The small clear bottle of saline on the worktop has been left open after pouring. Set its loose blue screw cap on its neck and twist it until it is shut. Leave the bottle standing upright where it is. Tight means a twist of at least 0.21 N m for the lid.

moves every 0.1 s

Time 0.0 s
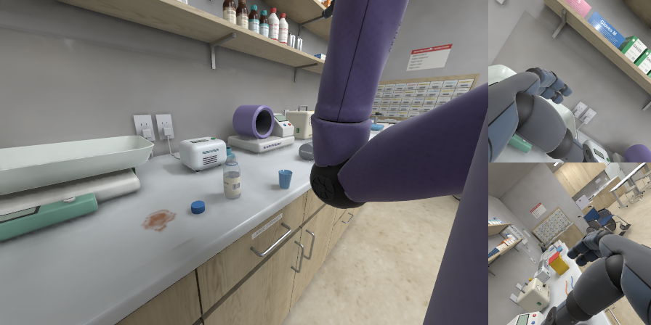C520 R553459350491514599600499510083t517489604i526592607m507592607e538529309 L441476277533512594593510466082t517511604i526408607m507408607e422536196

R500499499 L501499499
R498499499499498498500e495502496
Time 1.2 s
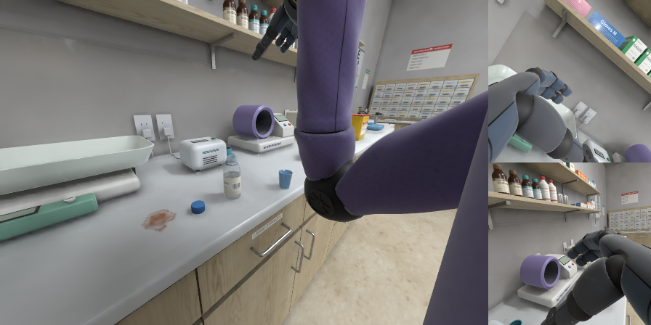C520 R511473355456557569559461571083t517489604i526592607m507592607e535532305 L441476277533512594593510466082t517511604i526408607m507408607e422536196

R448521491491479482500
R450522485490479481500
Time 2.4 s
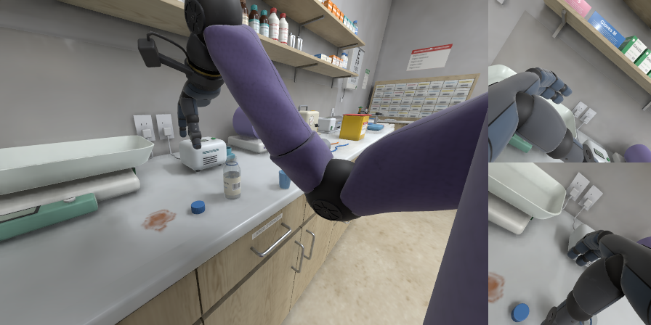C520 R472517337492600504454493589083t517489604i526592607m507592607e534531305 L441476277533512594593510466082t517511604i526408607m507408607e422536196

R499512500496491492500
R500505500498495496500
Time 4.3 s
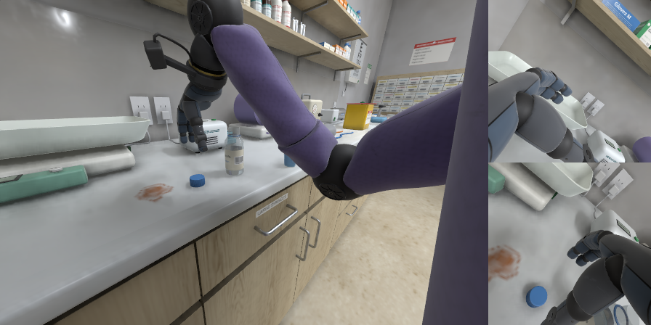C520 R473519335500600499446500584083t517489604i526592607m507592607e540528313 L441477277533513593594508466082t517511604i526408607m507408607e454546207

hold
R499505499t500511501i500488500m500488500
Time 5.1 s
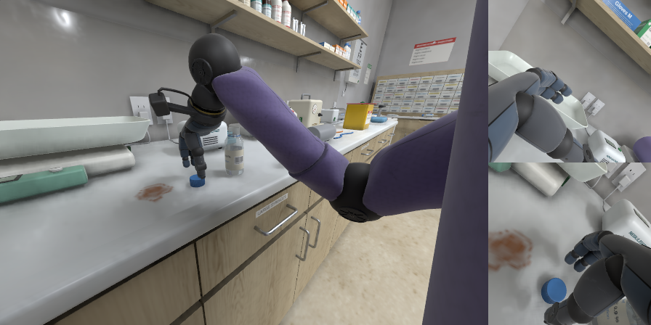C520 R473532335500600500446500584062t517502606i526579607m507579607e546535308 L441477277533513593594508466082t517511604i526408607m507408607e454546207

R500517499t501521498i500484498m500491499
R501511499t500493499i500502500m500502500
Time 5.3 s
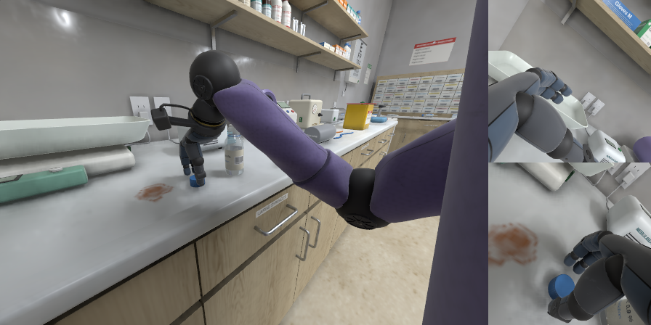C520 R472537334500600500446500584049t517510606i526575607m507575607e547536307 L441477277533513593594508466082t517511604i526408607m507408607e454546207

R501506499i500504500m500504500
R500501499
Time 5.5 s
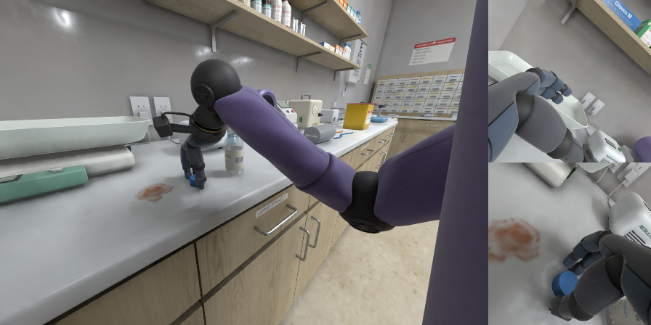C520 R473539334500600500446500584043t517513606i526572606m507572606e548537306 L441477277533513593594508466082t517511604i526408607m507408607e454546207

hold
Ri500502500
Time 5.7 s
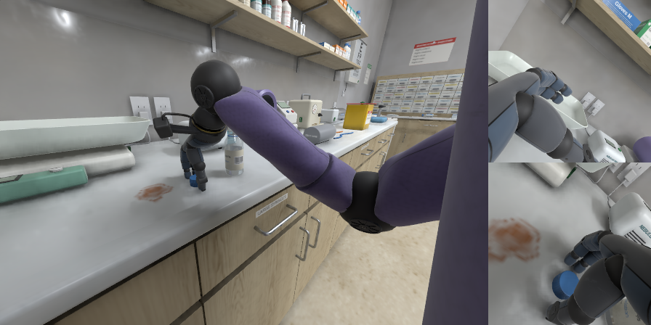C520 R472539335500600500446500584058t517504605i526577606m507577606e548537306 L441477277533513593594508466082t517511604i526408607m507408607e454546207

Rm500501500
Rm500501500
Rm500501500
R500498498
hold
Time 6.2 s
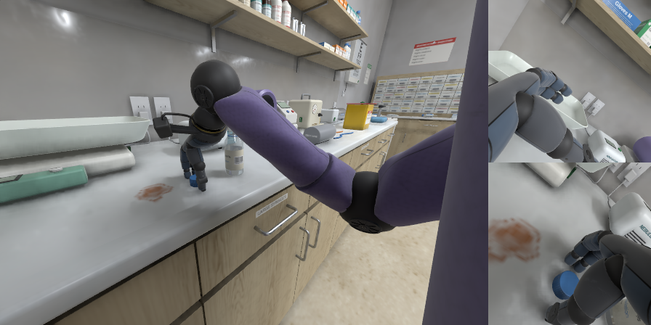C520 R472539334500600500446500584059t517503605i526578606m507578606e548537306 L441477277533513593594508466082t517511604i526408607m507408607e454546207

hold
hold
Rt500513500i500488500m500488500
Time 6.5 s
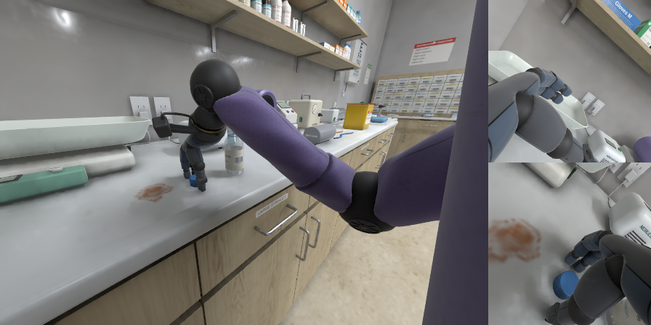C520 R472539334500600500446500584059t517503605i526578606m507578606e548537306 L441477277533513593594508466082t517511604i526408607m507408607e454546207

hold
Rt500513500i500488500m500488500
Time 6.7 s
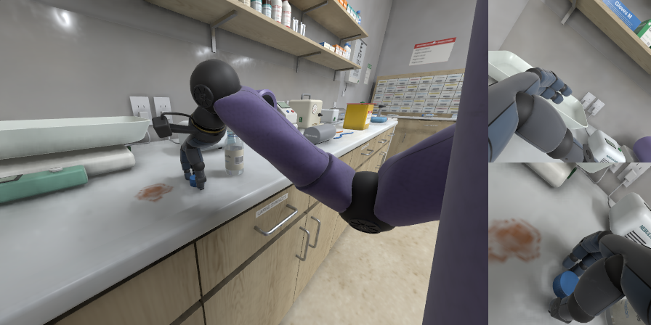C520 R472539334500600500446500584040t517513605i526568607m507568607e548537306 L441477277533513593594508466082t517511604i526408607m507408607e454546207

Rt500510500i500488500m500488500
Rt500509500i500488500m500488500
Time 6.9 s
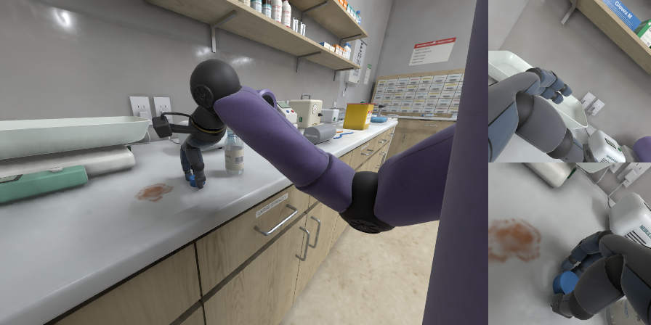C520 R472539334500600500446500584032t517517605i526564607m507564607e548537306 L441477277533513593594508466082t517511604i526408607m507408607e454546207

Rt500508500i500488500m500488500
Rt500504499i500496498m500499499
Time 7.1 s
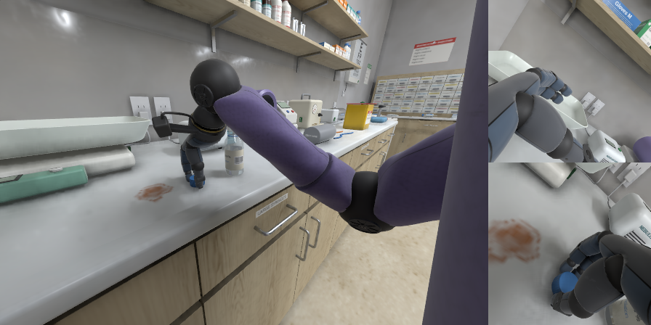C520 R472539334500600500446500584026t517518606i526559607m507559607e548537306 L441477277533513593594508466082t517511604i526408607m507408607e454546207

Rt501520494i500488494m500495497
Rt503535486i500480489m500491495
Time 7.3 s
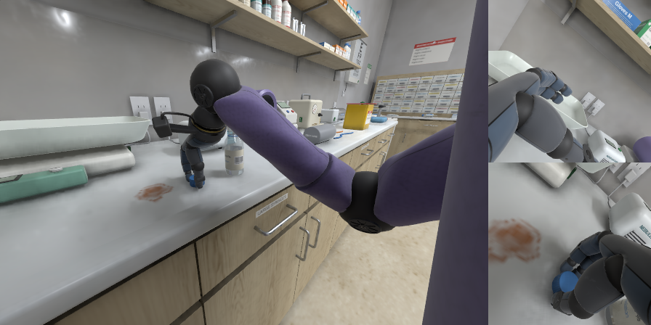C520 R472539334500600500446500584025t517519606i526559607m507559607e548537306 L441477277533513593594508466082t517511604i526408607m507408607e454546207

Rt504537483i500476487m500488495
R501497499500497500500t503537483i500473487m500485495
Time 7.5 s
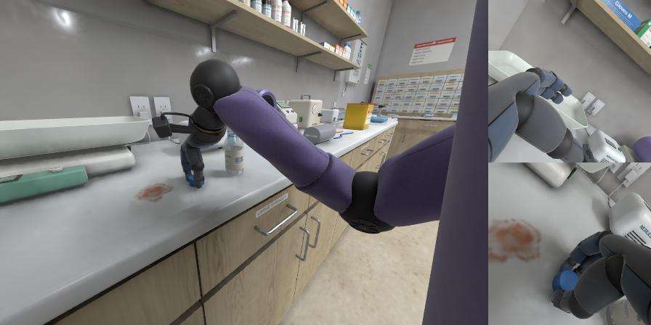C520 R472539334500600500445500584022t519521605i526559606m507559606e548537306 L441477277533513593594508466082t517511604i526408607m507408607e454546207

R501494499500493500500
R500488499500486501500t501534485i500474488
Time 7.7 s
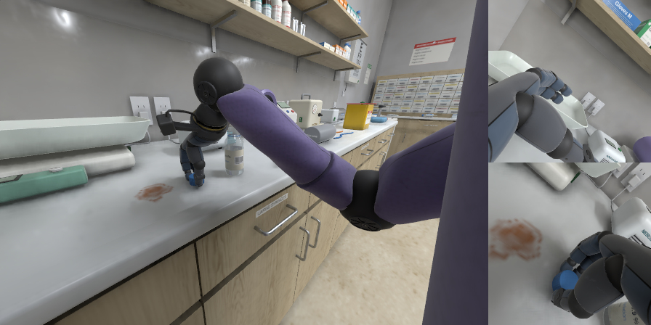C520 R472538334500600500439500580022t519521605i526559606m507559606e549536307 L441477277533513593594508466082t517511604i526408607m507408607e454546207

R500482499500477501500t500528490i500479491m500488497
R501476500500473500500t500526491i500480492m500489497
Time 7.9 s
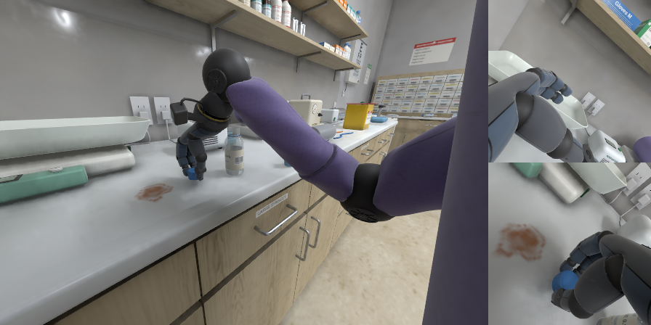C520 R472534334500600500425500566023t519521605i526559607m507559607e550535309 L441477277533513593594508466082t517511604i526408607m507408607e454546207

R501471500500471500500
R500467499500471501500t500527490m500489496
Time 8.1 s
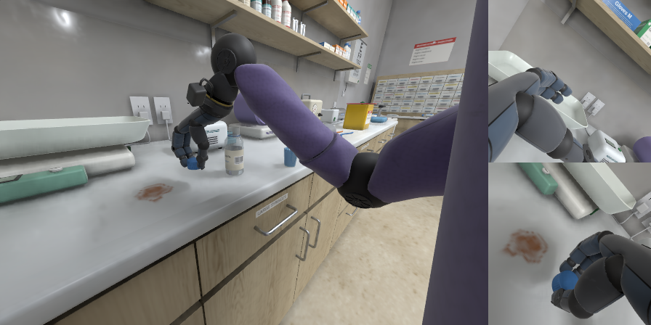C520 R472527334500600500412500548023t518520605i526559607m507559607e551531313 L441477277533513593594508466082t517511604i526408607m507408607e454546206

R500465499500471501500
R501464500500471500500
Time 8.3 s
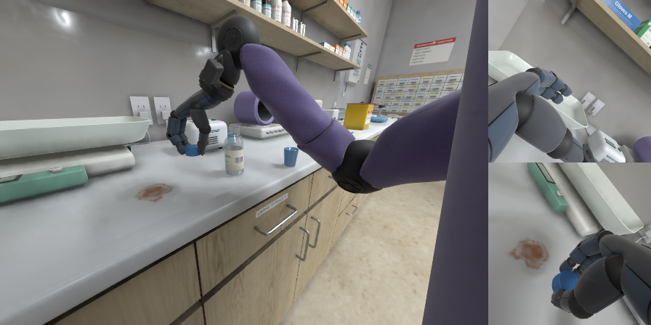C520 R472522334500600501406499533023t518521605i526559607m507559607e550526316 L441477277533513593594508466082t517511604i526408607m507408607e454546206

R503465502500471500500
R508468506499471500500t500530488i500478490m500488496e502469520
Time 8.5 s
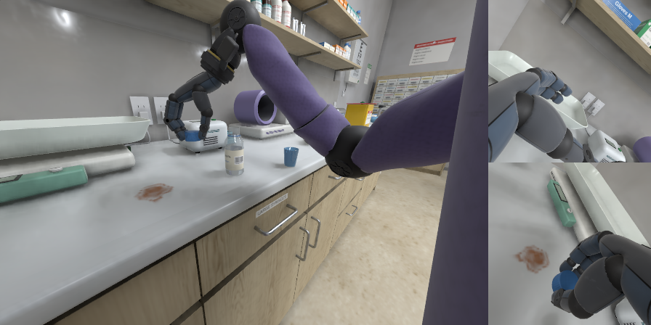C520 R473513335500600501400500506023t518521605i526559607m507559607e548521320 L441477277533513593594508466082t517511604i526408607m507408607e454546206

R515473510499471500500t500529489i500479490e512466521
R521480515500471501500t500532487i500476489m500487495e514470517
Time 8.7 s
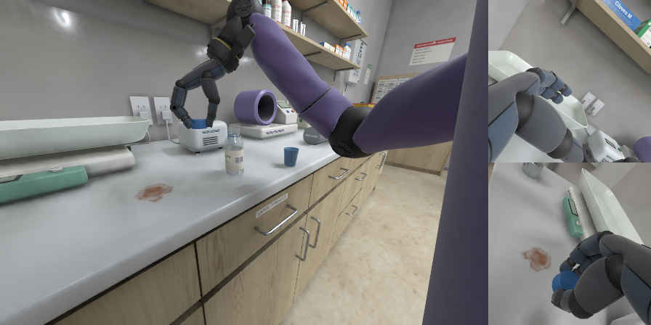C520 R477507338500600500401500484023t518521605i526559607m507559607e550513325 L441477277533513593594508466082t517511604i526408607m507408607e454546206

R524489518500471501500t501535484i500474487m500485494e514475513
R524496519500471500500t501537483i500473486e515475512
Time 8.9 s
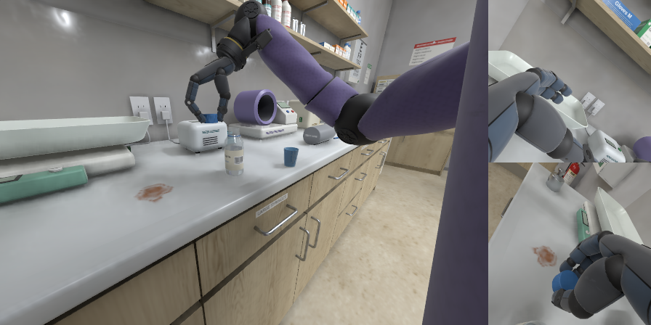C520 R481506341499600500405500468022t518521605i526559607m507559607e554508328 L441477277533513593594508466082t517511604i526408607m507408607e454546206

R523500518500471500500e513473511
R521501515499472500500e507474508
